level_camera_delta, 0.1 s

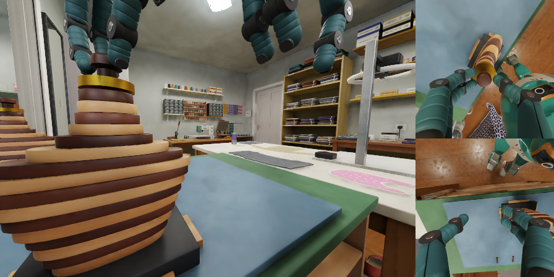R 90 -74 138, -1 100 0, -89 -1 -45, 58, tips 0 -38 145, 12 37 146, -12 37 147. L -103 -71 150, 0 100 0, 83 0 -56, 29, tips 0 23 145, 12 -22 147, -12 -22 147. Base. Head 0 5. Camera 1032, 0 9 100, 100 0 0

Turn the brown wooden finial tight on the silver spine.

R500500500500500500501t500501500i500500500m500501500 L500500501500443500501t500500500i500501500m500500500 B500500500 E500501
